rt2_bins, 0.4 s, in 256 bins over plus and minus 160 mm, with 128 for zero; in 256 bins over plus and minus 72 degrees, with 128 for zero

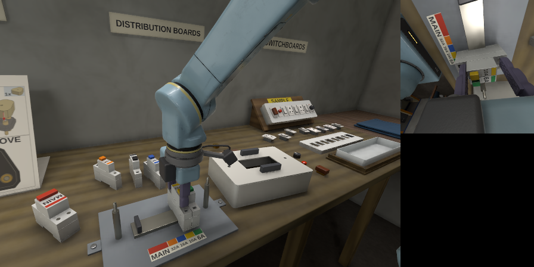R 397 97 71, 0 0 -100, 100 0 0, 54. Camera 106 238 333, 81 -48 -35, -49 -87 6

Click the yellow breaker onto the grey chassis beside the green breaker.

0 125 128 141 128 128 128 63
